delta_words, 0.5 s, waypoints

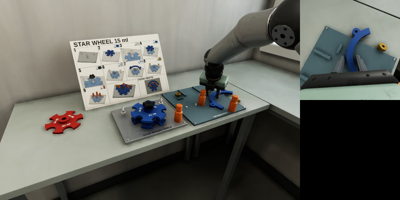R 303 406 733, 25 91 34, 82 -1 -57, 36. Base. Camera 422, 0 51 86, 100 0 0

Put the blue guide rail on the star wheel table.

R right 16 up 34 away 10 tipnear 4 ccw 24 tipleft 2 open 23 B500500500
